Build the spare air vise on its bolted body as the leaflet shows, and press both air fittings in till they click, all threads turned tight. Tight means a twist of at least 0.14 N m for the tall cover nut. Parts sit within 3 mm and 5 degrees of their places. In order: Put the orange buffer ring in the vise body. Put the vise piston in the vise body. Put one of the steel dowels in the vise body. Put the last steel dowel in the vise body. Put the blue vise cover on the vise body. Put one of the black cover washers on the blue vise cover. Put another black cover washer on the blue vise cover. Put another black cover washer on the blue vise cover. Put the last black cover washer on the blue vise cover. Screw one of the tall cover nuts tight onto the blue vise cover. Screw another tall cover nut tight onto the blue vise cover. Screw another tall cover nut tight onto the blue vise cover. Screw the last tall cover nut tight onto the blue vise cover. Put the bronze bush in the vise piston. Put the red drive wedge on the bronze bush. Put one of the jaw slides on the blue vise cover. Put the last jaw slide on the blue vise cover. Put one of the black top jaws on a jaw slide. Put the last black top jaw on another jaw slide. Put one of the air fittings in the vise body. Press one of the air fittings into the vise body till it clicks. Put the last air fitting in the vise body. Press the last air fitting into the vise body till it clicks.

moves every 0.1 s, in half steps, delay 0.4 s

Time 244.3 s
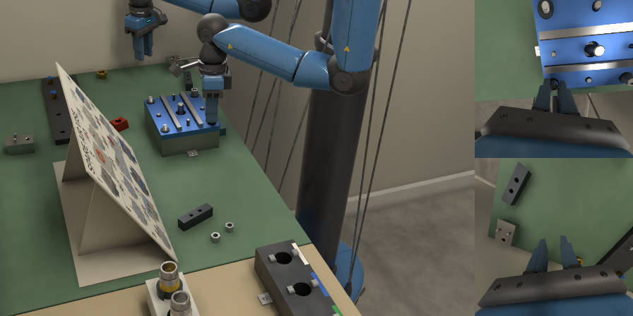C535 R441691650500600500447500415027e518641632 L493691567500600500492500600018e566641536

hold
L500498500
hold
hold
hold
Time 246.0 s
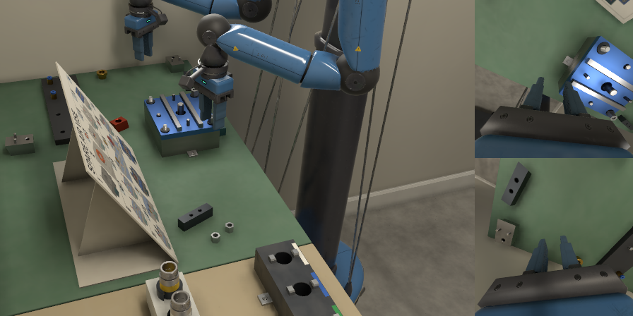C535 R441691649500600500447500415027e518641632 L494686552500600500432500573040e571640537

L503508449500434500500
L503508449500434500500
L503508449498434498500
L503508449498434498500
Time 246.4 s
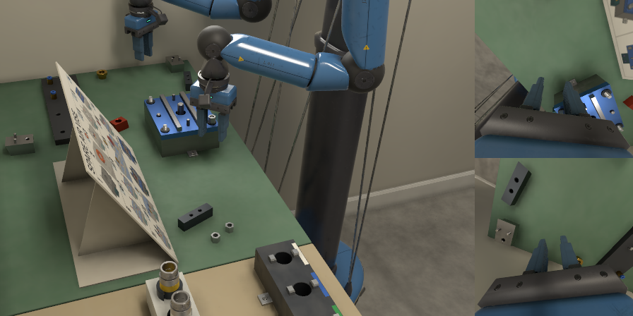C535 R441691650500600500447500415027e518641632 L495688541500600500405500530040e574640538

L503508449500434500500
L503508449500434500500
L503508449498434500500
L503508447498434500500
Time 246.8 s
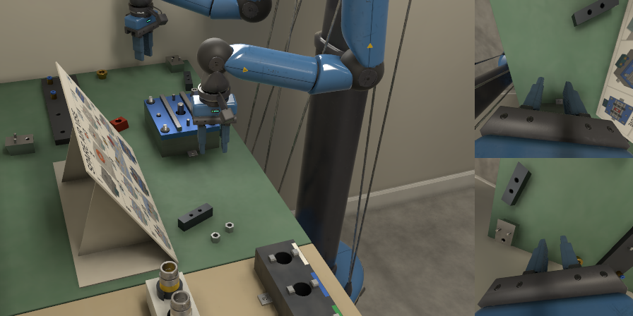C535 R441691650500600500447500415027e518641632 L495690529500600500402500479040e574640541

L503508447500434500500
L503508449500434500500
L503508449498434498500
L503508449498434498500
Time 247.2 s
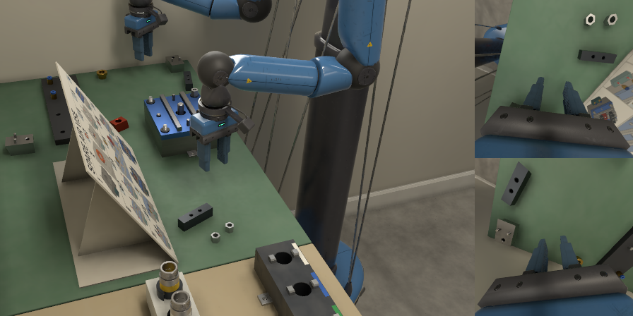C535 R441691650500600500447500415027e518641632 L496692518500600500426500433040e572640543

L501508449500434500500
L503508449500434500500
L503508449498434500500
L503508449498434500500
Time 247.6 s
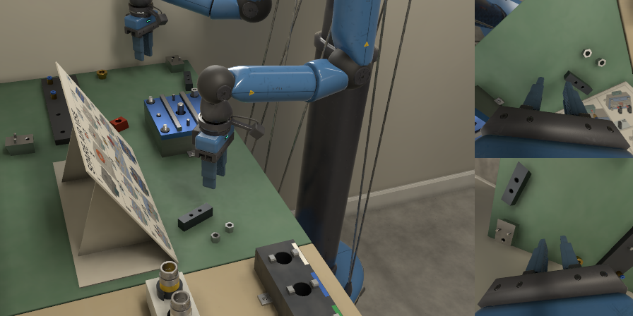C535 R441691650500600500447500415027e518641632 L497694506500600500468500405040e568641543

L503508449500434500500
L503506449500434500500
L504506451500436498500
L502508453500440498500
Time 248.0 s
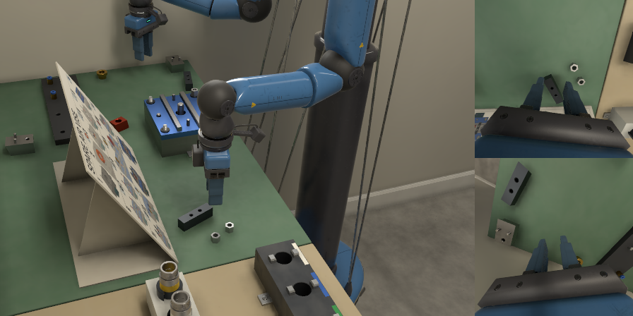C535 R441691650500600500447500415027e518641632 L497696495500600500519500402040e563641541

L501512462500450500500
L502518471498462500500
L502520484498478500500
L501520496
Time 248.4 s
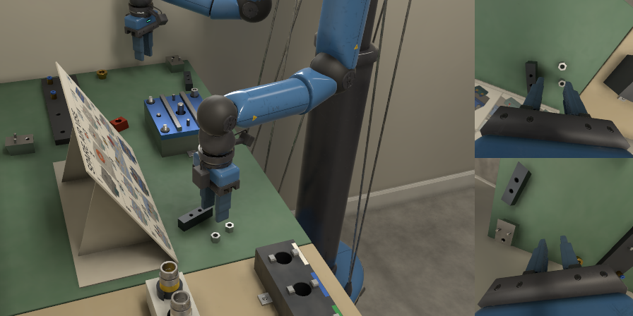C535 R441691650500600500447500415027e518641632 L498698484500600501564500423040e558641537

L500514500
hold
hold
hold
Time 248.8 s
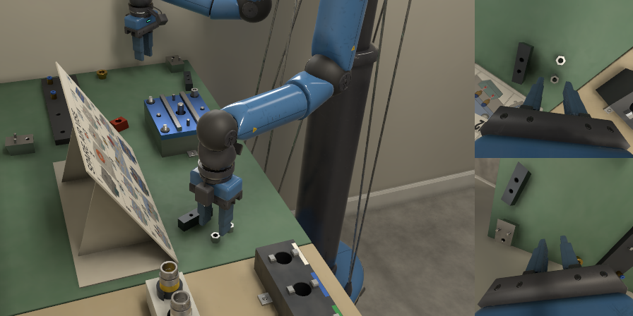C535 R440691649500600500447500415027e518641632 L498702478500600500581500441040e555641534

hold
L502512500500494500500
L502526502500490500500
L502526502500490500500
L502518500500494500500
L502510500500496500500
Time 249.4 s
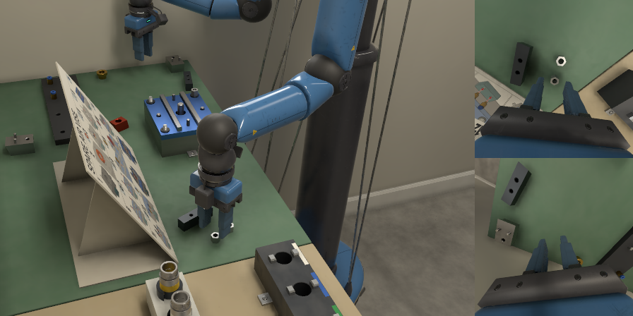C535 R441691650500600500447500415027e518641632 L498703478500600500581500441040e555641534

L500502500
hold
L500498500500500500468
L500500500
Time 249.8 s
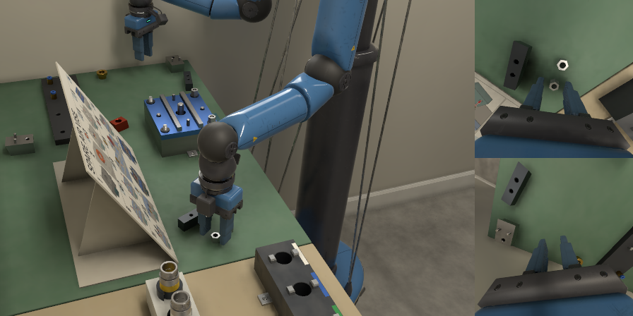C535 R441691650500600500447500415027e518641632 L499709478500600500584500446040e555641534

hold
hold
hold
hold
hold
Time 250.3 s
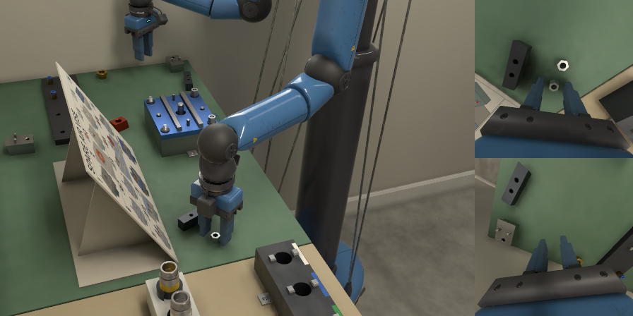C535 R441691650500600500447500415027e518641632 L499709478500600500585500447040e555641534

hold
L499478506
L494458515500496500500
L481452543500486500500
L471450570500478500500
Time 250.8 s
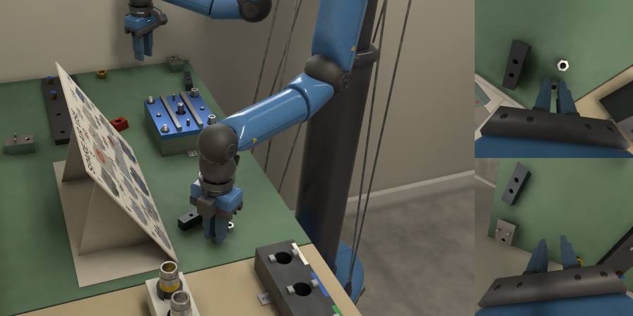C535 R441691650500600500447500415027e518641632 L499709478500600500585500447016e555641534

L465452583500476500500
L463456588502474500500
L461456588502472500500
L461458588502472500500
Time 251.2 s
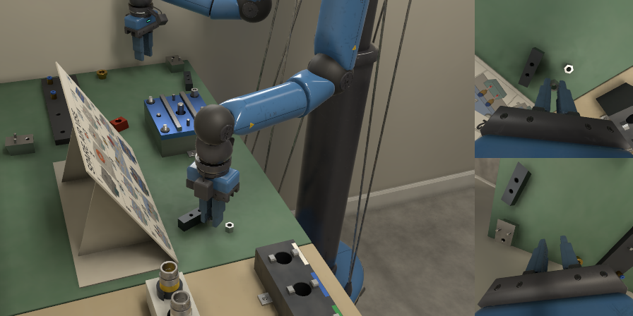C535 R441691649500600500447500415027e518641632 L496700485500600500589500454016e557641536

L461462590502472502500
L460466592502472502500
L460474594502472500500
L458480596502472500500
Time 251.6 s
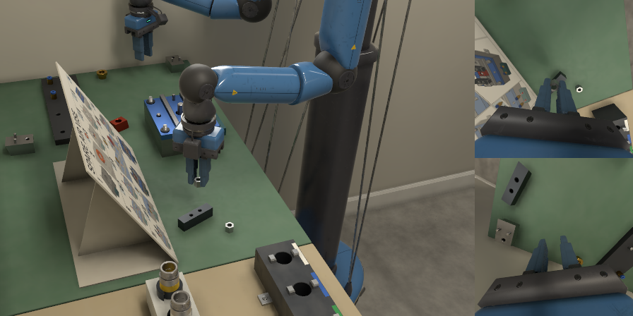C535 R441691650500600500447500415027e518641632 L487690505500600499596500472016e559641539

L456486597502470500500
L456492597502470500500
L458496594502472500500
L461498590502472502500
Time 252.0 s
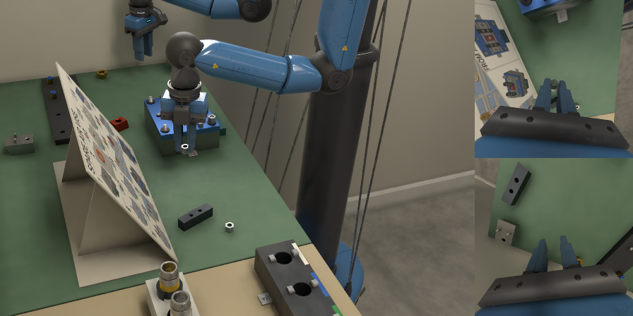C535 R441691650500600500447500415027e518641632 L479684525500600499600500493016e557641538

L468506577500476502500
L475514558500482500500
L484520532502490500500
L494520513
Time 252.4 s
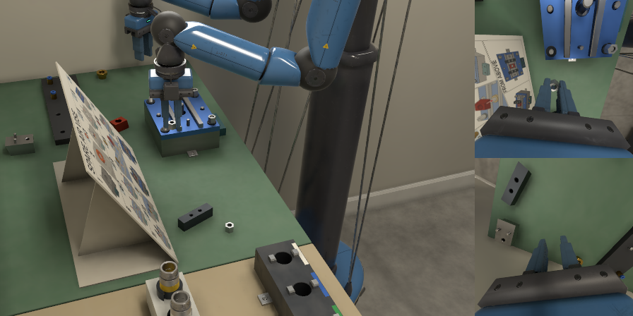C535 R440691650500600500447500415027e518641632 L470682546500600500599500515016e549640540

L498512502
hold
hold
hold
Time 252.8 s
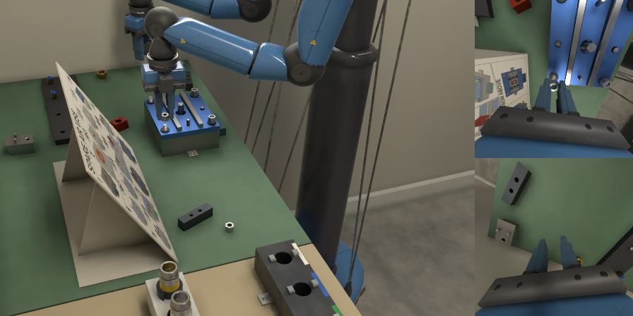C535 R440691650500600500447500415027e518641632 L465685557500600500596500527016e543639542

hold
L500502500
L500506500
L500508500
L500508500
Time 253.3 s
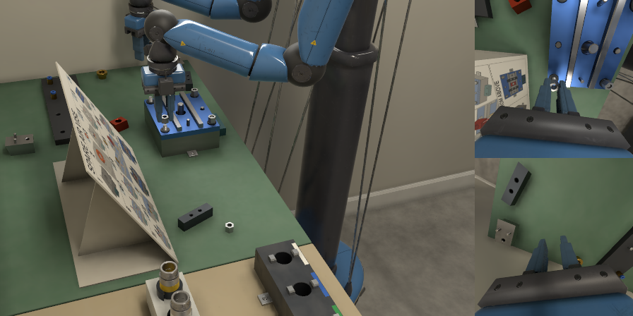C535 R441691650500600500447500415027e518641632 L465686557500600500596500526016e543639542

L500508500
L500508500
L500508500
L500508500
